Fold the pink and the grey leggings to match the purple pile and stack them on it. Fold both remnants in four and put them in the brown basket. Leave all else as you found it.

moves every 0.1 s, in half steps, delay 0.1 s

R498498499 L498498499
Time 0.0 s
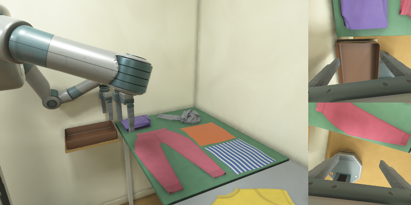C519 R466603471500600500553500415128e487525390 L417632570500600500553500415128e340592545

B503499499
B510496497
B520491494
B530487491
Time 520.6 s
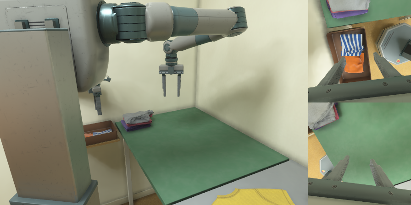C519 R522586531500600500599500488075e581492474 L410614551500600500542500409092e329538527

R497494483500500500507 L555426436498500499503e536482522
R497492480 L559430434e544484524
R496492478500500500508 L560434432e550484526
R497492473 L561438430
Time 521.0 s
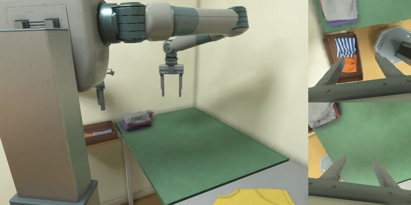C519 R522585528500600500599500488090e582492473 L419603541500600500542500409095e335536530

R496492471500500500506 L564438430500500500504
R497492469 L563444432
R496492471500500500503 L558452435
R497492473 L548462446
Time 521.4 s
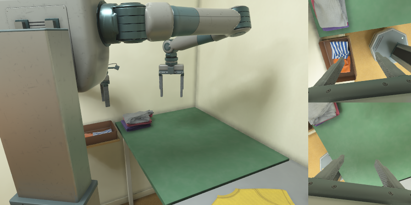C519 R522584524500600500599500488099e583492470 L430594531500600500542500409099e345535534

R498492479 L537472458
R498494486 L524482473
hold
hold
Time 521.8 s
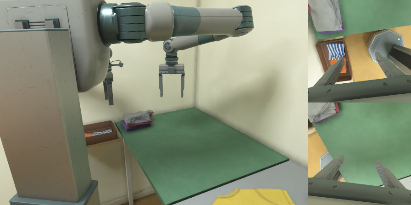C519 R522584521500600500599500488099e584492468 L435591525500600500542500409099e351535535

hold
hold
hold
hold
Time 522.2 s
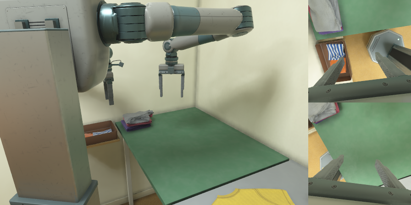C519 R522584521500600500599500488099e584492468 L435591525500600500542500409099e351535535

hold
hold
hold
hold
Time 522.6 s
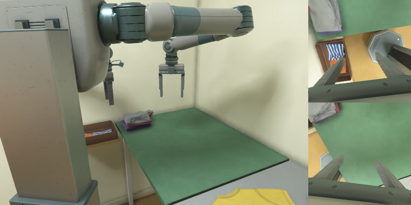C519 R522584521500600500599500488099e584492468 L435591525500600500542500409099e351535535

done
